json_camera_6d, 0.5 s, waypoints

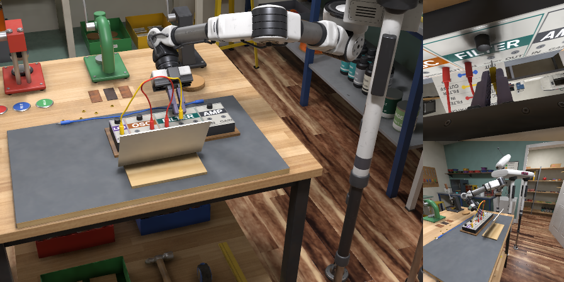R -90 -87 1602, 25 94 -25, 94 -18 29, 11. Base. Camera 909, 2 -83 -55
{"arm": {"position": [-0.090, -0.087, 1.602], "rotation": [-0.228, 0.305, 0.925, 0.940, -0.179, 0.291], "gripper": 0.011}, "base": [0.000, 0.000, 0.000]}

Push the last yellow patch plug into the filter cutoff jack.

{"arm": {"position": [-0.090, -0.077, 1.608], "rotation": [-0.228, 0.305, 0.925, 0.940, -0.178, 0.291], "gripper": 0.000}, "base": [0.000, 0.000, 0.000]}
